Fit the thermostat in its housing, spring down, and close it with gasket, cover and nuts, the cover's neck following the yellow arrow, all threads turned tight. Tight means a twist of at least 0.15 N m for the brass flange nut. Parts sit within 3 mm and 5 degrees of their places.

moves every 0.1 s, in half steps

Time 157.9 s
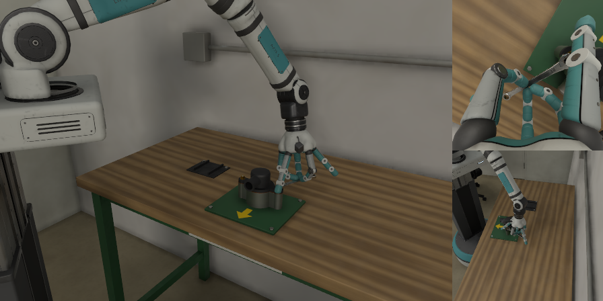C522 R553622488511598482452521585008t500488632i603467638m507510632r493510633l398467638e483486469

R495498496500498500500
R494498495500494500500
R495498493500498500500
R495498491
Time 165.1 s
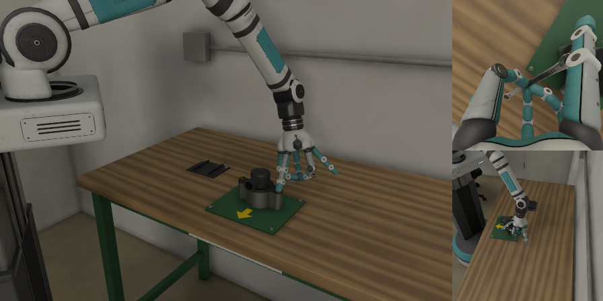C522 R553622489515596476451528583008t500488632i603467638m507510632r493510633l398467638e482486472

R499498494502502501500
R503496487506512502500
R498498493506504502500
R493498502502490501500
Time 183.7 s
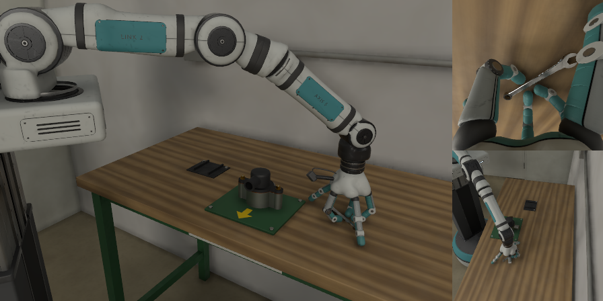C522 R580639463500600500595500532023t500481633i613463629m511516633r489516633l388463630e496520448

R497502497t500505500r502496500
R496504499t500505500m497496500r503496500
Rt500505500m497496500r502496500
Rt500504500m497496500r502496500
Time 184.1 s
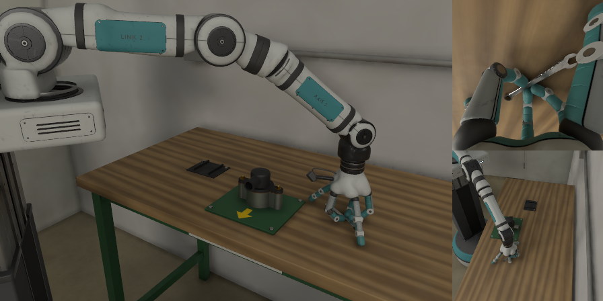C522 R580639463500600500595500532010t500488632i613463629m508511632r492511632l390464631e496520448

Rt500500499m500500499r500499500
Rt500502498i498501502m499499498r501499498l499500499
Ri494502505m499498498r501498498l503501502
R497504497l505502504
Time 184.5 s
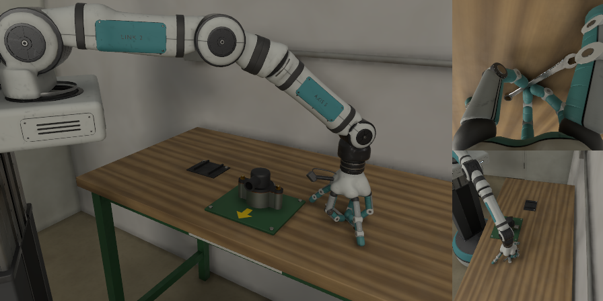C522 R580639463500600500595500532009t500488632i609464632m507510632r492511632l391465633e496520448

Ri494502505l505502504
Ri494502505l505502504
R496506499
hold
Rt500503499i494502505l504501503
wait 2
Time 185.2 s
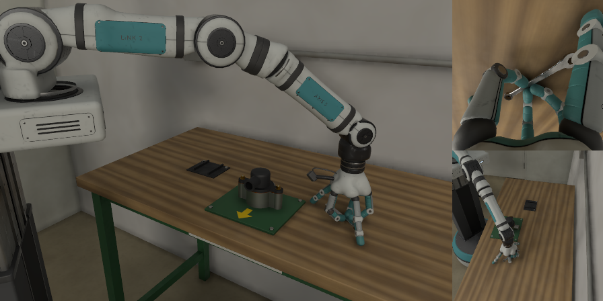C522 R580639463500600499595500532009t500489632i607465634m507510632r493511632l394466636e496521449

R498492499
R496484499
R496468499501504498500i494502504m499497498r501497498
R496448499501510498500
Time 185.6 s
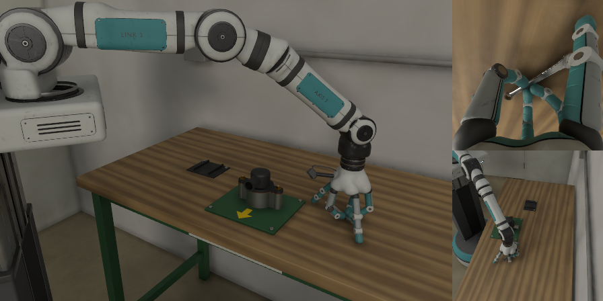C522 R580636463500600500595500531009t500489632i602467638m507510632r493511632l400468640e496516448

R487422503501522498500t500503498i496501502
R474408507502534501500i496501502
R450404516502548501500i495501503
R424414525500560500500
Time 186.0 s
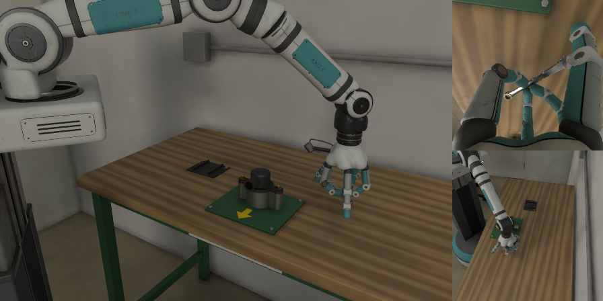C522 R574618465500600501600500507008t500489633i597468641m507510632r493510632l401468641e493495449

R402434533499570502500
R390456535500576503500
R383476537502578501500
R381488536502580501500
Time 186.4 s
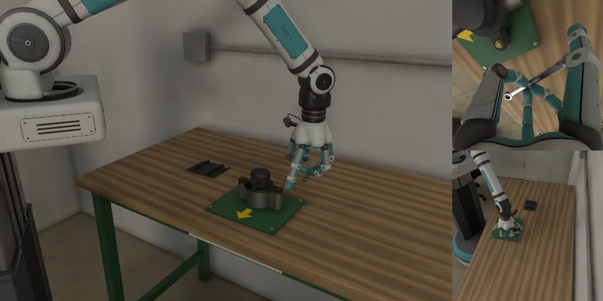C522 R552608473501600500589499454008t500489633i594469643m507510632r493510632l401468641e482472453

R378496536500582503500
R380498538500582503500
R380500538502578501500t500503497i499501500r501498499
R380500538502574501500
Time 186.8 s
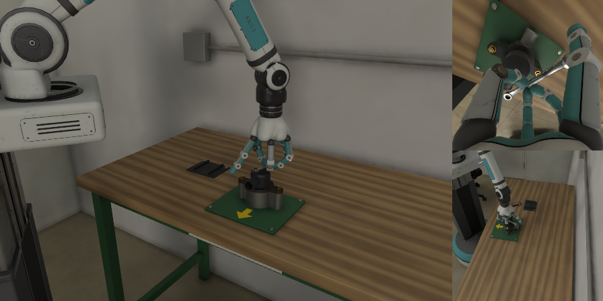C522 R526608481501600500548500412008t500489633i594469643m507510632r493510632l401468641e472461459

R380500538500566503500
R384502536499558502500
R401504532500546500500
R417508524502532501500
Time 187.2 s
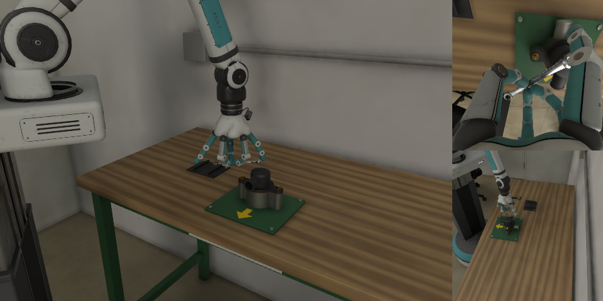C522 R502608490501600500506500400008t500488632i593470643m507510632r493510632l401468641e462455465

R432512519502516501500
R445516516
R465518510
R482520503
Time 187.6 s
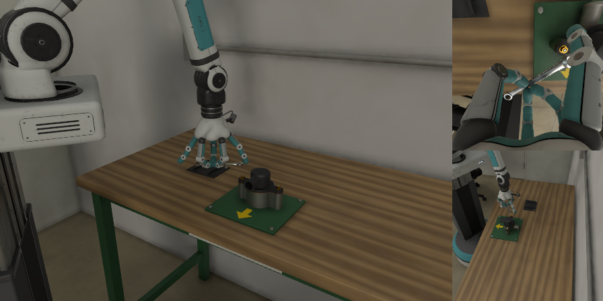C522 R490612493500600500499500400008t500488632i593470643m507510632r493510632l401468641e459455470

R494512498
hold
R500498497
hold
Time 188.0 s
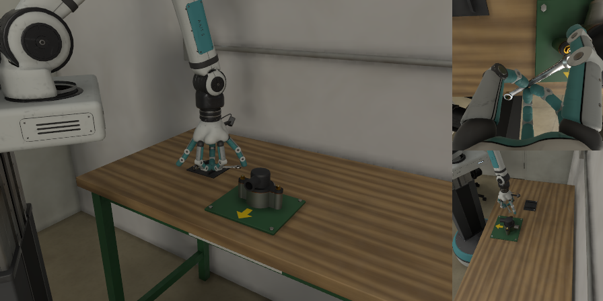C522 R489614494500600500499500400008t500488632i593470643m507510632r493510632l401468641e460456471

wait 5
R500498497
hold
hold
hold
R495508496507500501500
R494520495514500502500
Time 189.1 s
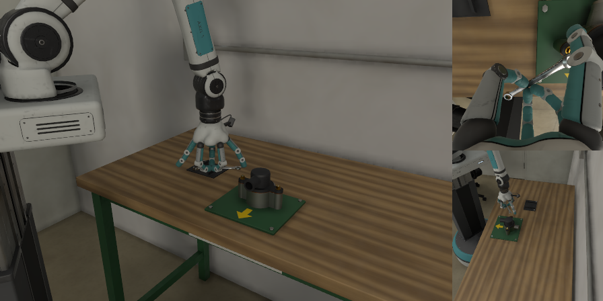C522 R489615493500600504499504400008t500488632i593470643m507510632r493510632l401468641e460457471

R497524495516498500500
R498522496511498499500
R495518496511498499500
R494514495512498502500
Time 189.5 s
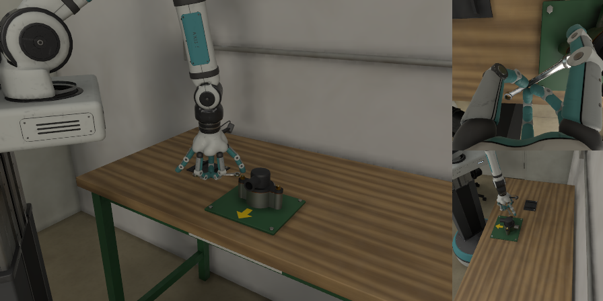C522 R488620493499599512501512401008t500488632i593470643m507510632r493510632l401468641e464460470

R497510495513498500500
R503506497511498499500t500504496m499498499r501499499
R505502497
R505498497
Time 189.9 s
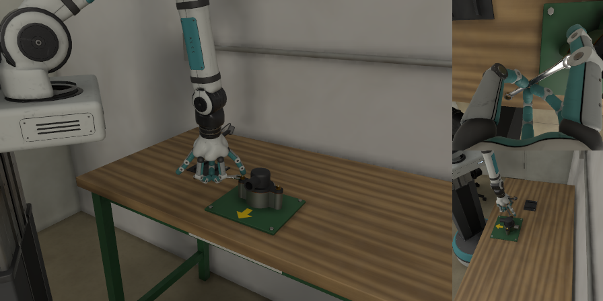C522 R489622493499598518501518402009t500489632i593470643m507510632r493511632l401468641e467461468

R504498498
R503498497
R502498491503494500500
hold
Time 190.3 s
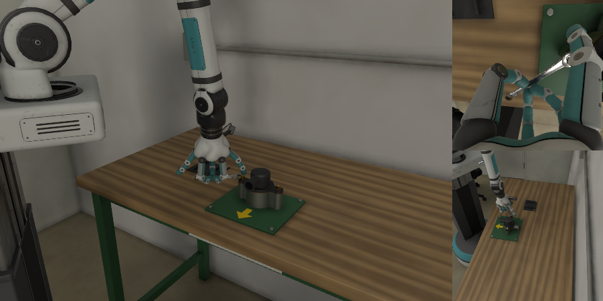C522 R490622493499598519503519402009t500489632i593470643m507510632r493511632l401468641e468462467

R503498503498508499500
R504498508496512499500
R504498498498498499500
R505498488503490500500
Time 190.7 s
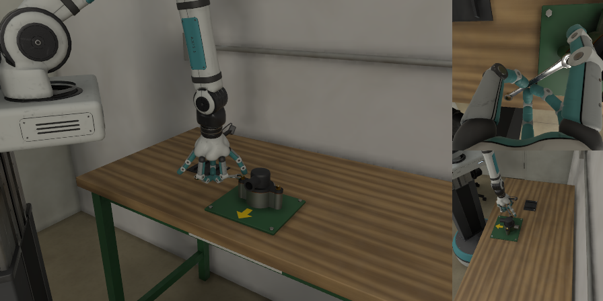C522 R490622493499598518503518402009t500489632i593470643m506510632r492511632l401468641e467462468

R505498494503500500500
R503498503500510500500
R503498503500504500500
R503498497
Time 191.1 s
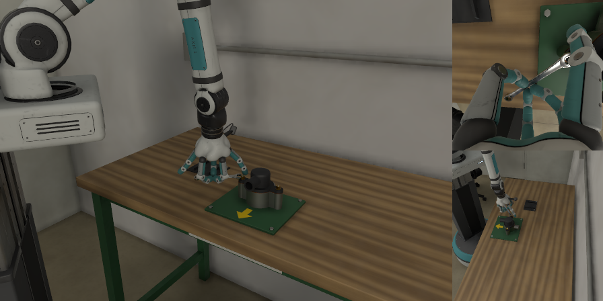C522 R490622493499598518501518402009t500489632i593470643m506511632r492512633l401468641e468462468

hold
hold
hold
R500496503494504501500
R498496506490508499500t500503498m500496498r502497498
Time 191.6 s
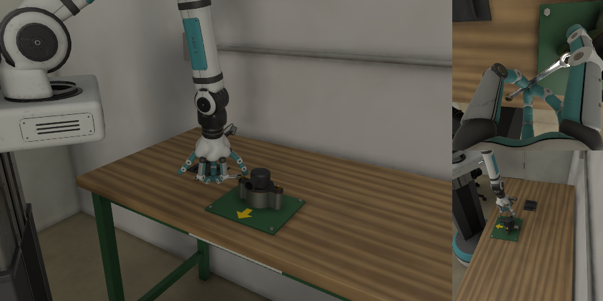C522 R490622493499599517500517401009t500489632i593470643m506511633r492512633l401468641e468462468

R496496505487506500500
R496496499487502500500
hold
hold
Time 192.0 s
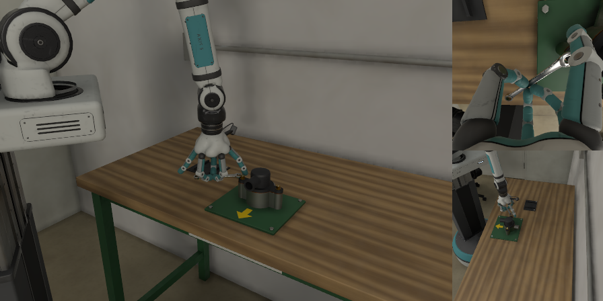C522 R490621493499600509497509400009t500489632i593470643m507510632r492512633l401468641e465461471

hold
hold
hold
R498498499498502499500
R500498500
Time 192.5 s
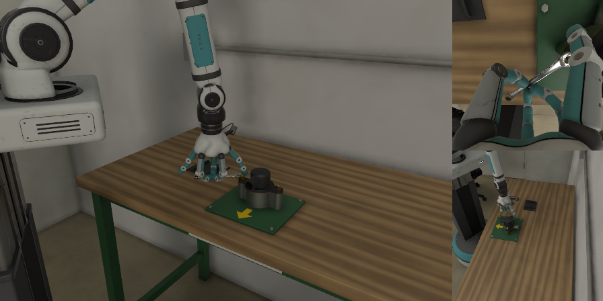C522 R490621493500600509497509400009t500489632i593470643m507510632r492512633l401468641e465461471

R503498497500498500500
R502498494500496500500
R501498498500504500500
R502498504500510500500
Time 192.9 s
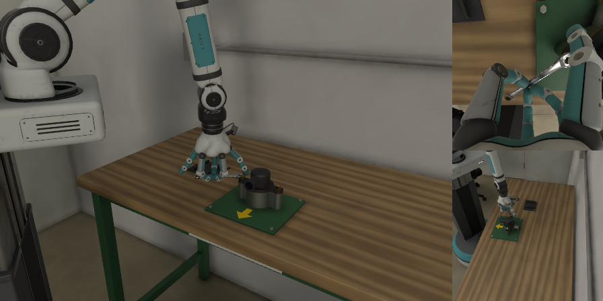C522 R491621493500600508496508400009t500489632i593470643m507510632r492512633l401468641e465461471

R501498498500502500500
R501498493500492500500
R501498496500498500500r501496498
R502498501500508500500
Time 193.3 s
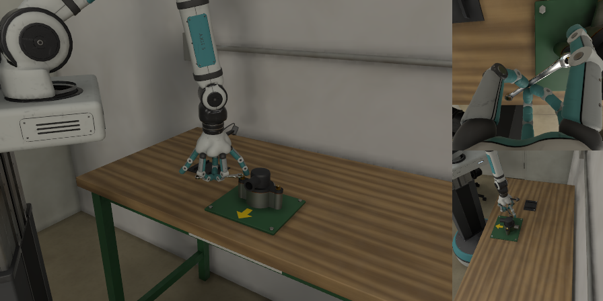C522 R491621493500600508495508400009t500488632i593470643m507510632r492511633l401468641e466462471

R500498500500504500500
R502498494500494500500
hold
R501498496500500500500
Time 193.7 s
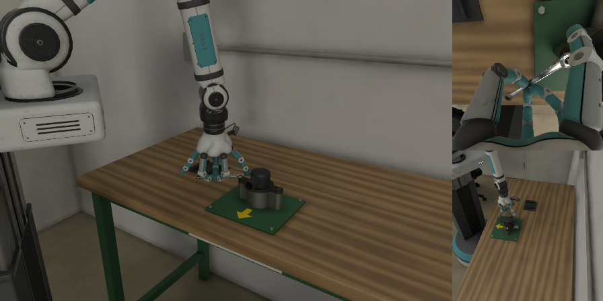C522 R492621493499600508497508400009t500488632i593470643m507510632r492511633l401468641e466462471

hold
R498498499
hold
hold
R501498496
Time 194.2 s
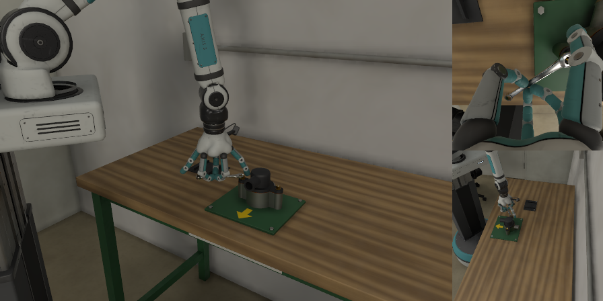C522 R492621493499600508496508400009t500488632i593470643m507510632r492511633l401468641e466462471

R502498494501498498500
R504498495
R504498498500502500500
R503498500500504500500
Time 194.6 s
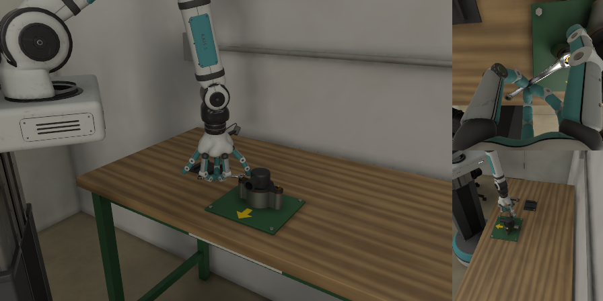C522 R493621493500600508496508400009t500488632i593470643m507510632r492511633l401468641e466462471

R502498501500506500500
R502498504500510500500
R501498508500516500500
R501498511501518498500
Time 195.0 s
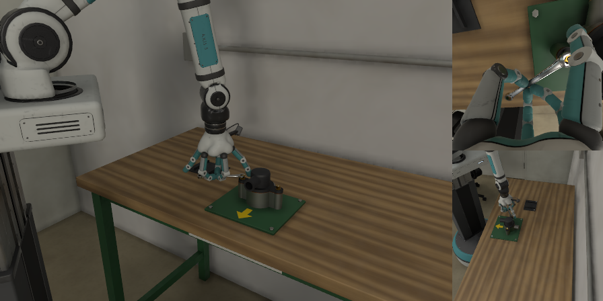C522 R493621494500600507489507401009t500488632i593470643m507510632r492511633l401468641e466462471

R501498511501516498500m501498499
R501498508500510500500
hold
hold
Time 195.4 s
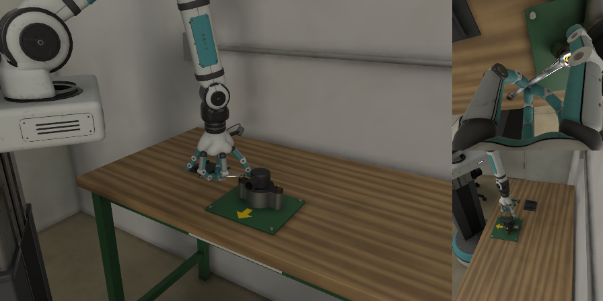C522 R493622495501600507481507402009t500489632i593470643m507511633r493512633l401468641e466462472

Rr501494497
hold
hold
Rt500502498
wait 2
R499496494506492499500r500494496
R499496489511484499500t500502499
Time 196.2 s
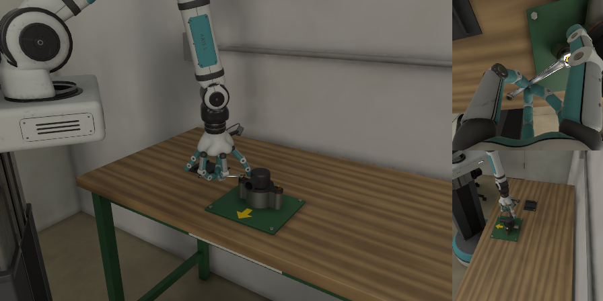C522 R493621495500600510485510402009t500489632i593470643m507510633r493512633l401468641e466462472

R499498486511482499500
R499498486508484499500
R498498490506490499500m500498499r501495497
hold
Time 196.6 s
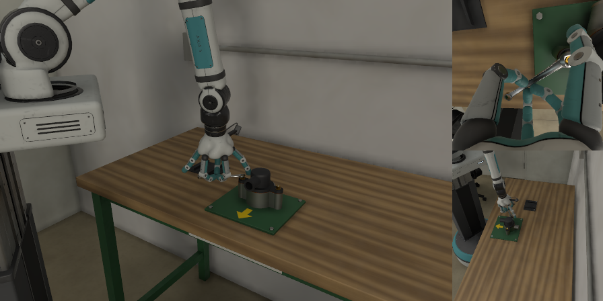C522 R493621493500599515494515401008t500488633i593470643m507509632r492511632l401468641e467462468

hold
hold
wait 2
R498498496496498499500
R497498497490498499500
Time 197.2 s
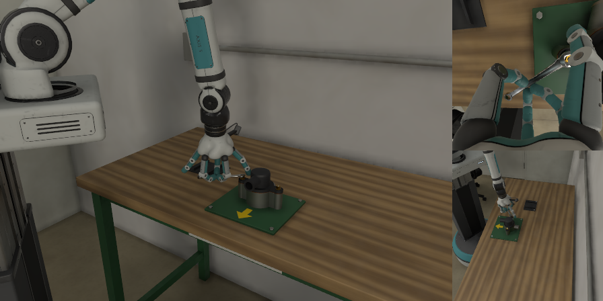C522 R493621493500599514495514401008t500488633i593470643m508509632r492510632l401468641e467462469

R498498499487498500500
R497500497490498499500
R494498498493500499500
R491498498
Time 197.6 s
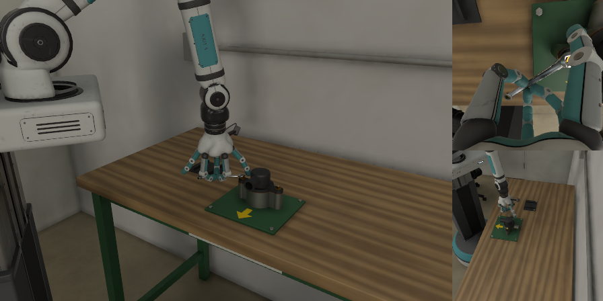C522 R492621493500600507496507400008t500488633i593470643m508509632r493510632l401468641e466462471

R487498500
R484498500
R484498500
R484500500
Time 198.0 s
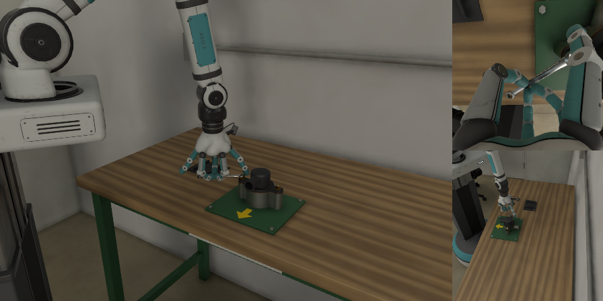C522 R491621494500600506496506400009t500488633i593470643m509510632r494511632l401468641e465461472

R484500500
hold
hold
hold
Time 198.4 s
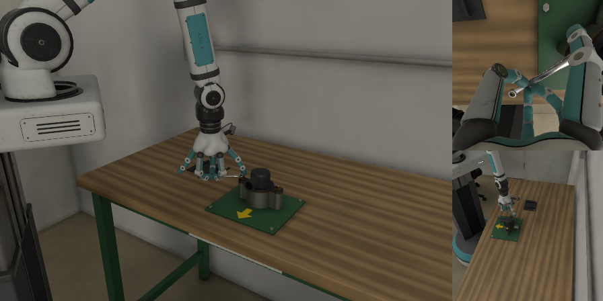C522 R489621494500600506496506400009t500488633i593470643m509510632r494511632l401468641e464461472

R495498496504498501500t500503497m498499499
R498500493510496501500
R499500492513496500500
R499498492514496502500
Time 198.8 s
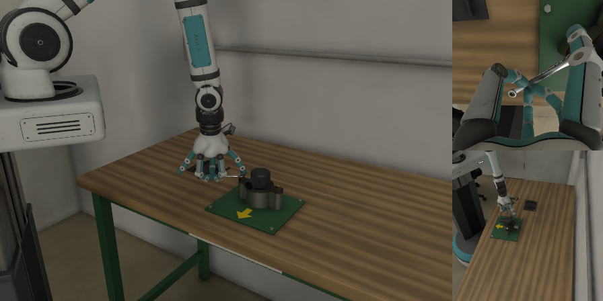C522 R489621494500599512498512401008t500488632i593470643m508510632r494510632l401468641e466461470

R499498492514496502500
R499500492514496499500
R501500493513496497500
hold
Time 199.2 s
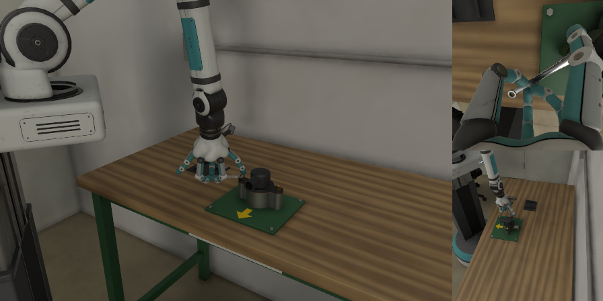C522 R489622493499598521501521402008t500488632i593470643m508510632r493510632l401468641e468461467

R500498497503500500500t500504497m499499500r499497498
hold
hold
hold
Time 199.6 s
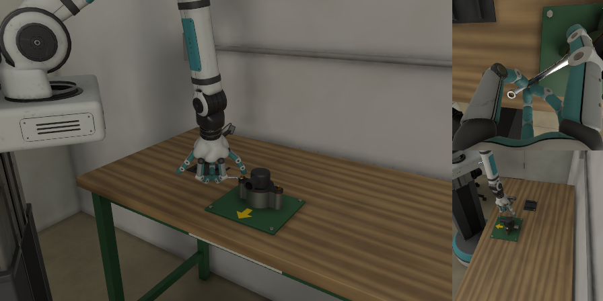C522 R489621493499597523501523403008t500488632i593470643m507510632r493510632l401468641e468462466

R497498495504498501500
R494498495507498501500
R493498499507502501500
R493498502506504499500
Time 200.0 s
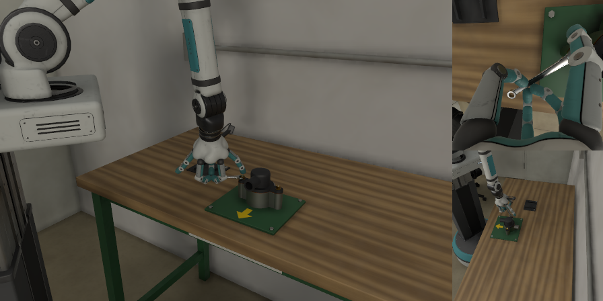C522 R489621493499597526502526403008t500488632i593470643m507510632r493510632l401468641e469462465

R492498501
R490498497503498500500
R488498498
R488498498500500500500
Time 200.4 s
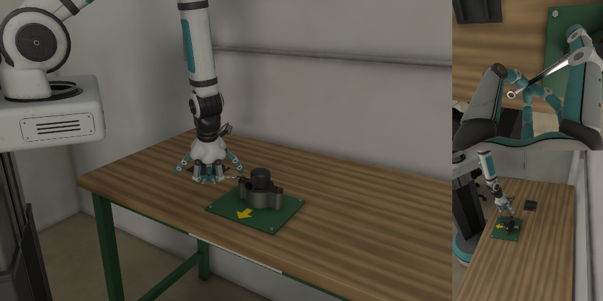C522 R487621493499596528501528404008t500488633i593470643m507510632r493510632l401468641e469461465

R490498499
hold
hold
Rt500505496r500498499
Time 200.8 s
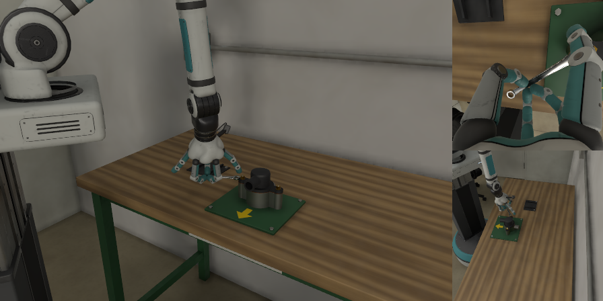C522 R486621493499596528501528404008t500488632i593470643m507510632r492510632l401468641e468461466

hold
hold
R498488499
R500478497497500500500
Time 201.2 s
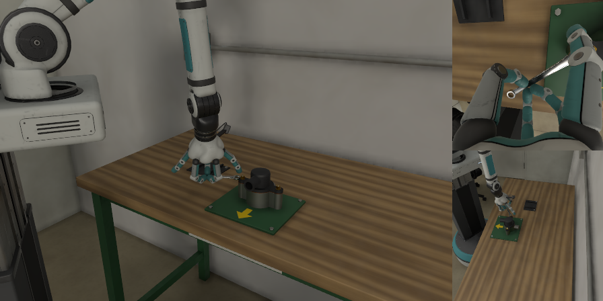C522 R486621493499596528501528404008t500488632i593470643m507510632r492510632l401468641e468461466

R505464497497496500500
R516454493497494500500
R533456486498490499500
R548466480498484499500m500497498r500498500
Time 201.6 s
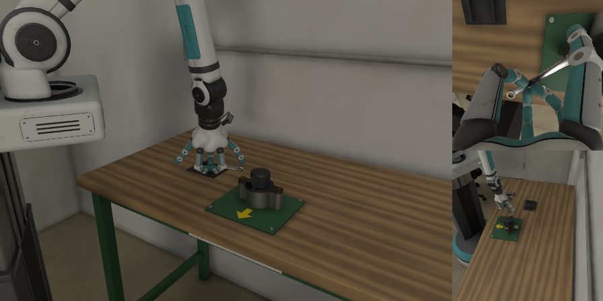C522 R488613493498597526504526403008t500488632i593470643m507510633r492510632l401468641e464455462

R559472473497480500500
R577476470497474500500
R590480463498468499500
R596488460497464497500
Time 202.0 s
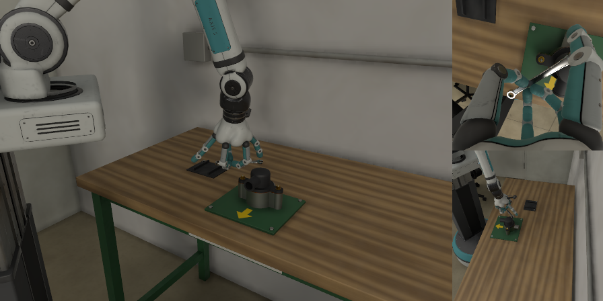C522 R503608487494597524520524405008t500488632i593470643m507510633r492510632l401468641e467455455

R592494462496462499500
R586496465496462499500
R585498467497462497500
R585498467498462496500
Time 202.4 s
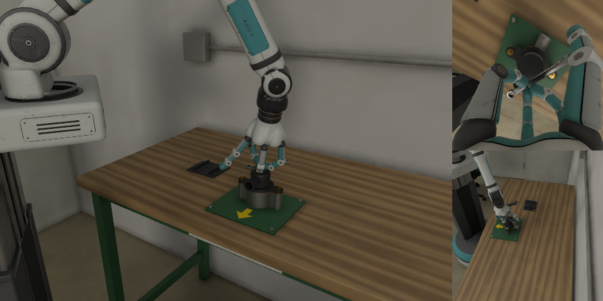C522 R523607480489598519546522414008t500488632i593470643m507510633r492510632l401468641e475462451

R584500468498462496500
R582500467497464497500
R585504467497464497500
R589512465500462497500
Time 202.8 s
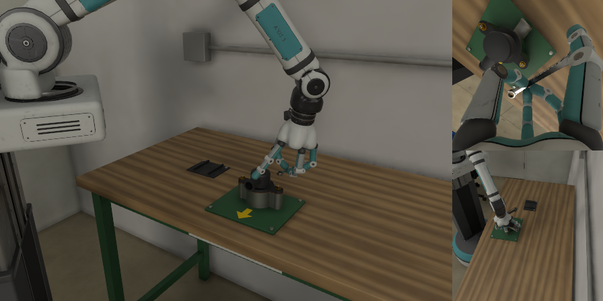C522 R541607473486598514569520430008t500488632i593470643m507510633r492510632l401468641e483473449

R591524466500462497500
R586540465498466496500
R577556470498470496500
R555568478498474496500
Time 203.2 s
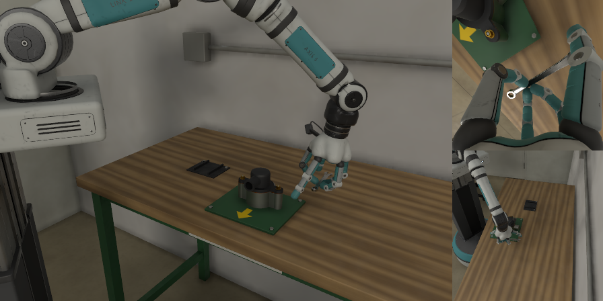C522 R561614465484598509585518451008t500488632i593470643m507510633r492510632l401468641e492492447

R534572487499482494500
R517568496499490494500
R505558497
R500540500498500496500
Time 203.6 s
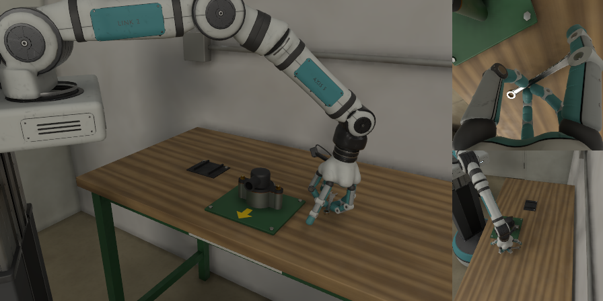C522 R568631463485599506591516461008t500488632i593470643m507510633r492510632l401468641e496508446

R498526499
R497518500500500497500
R497516500
R498510499
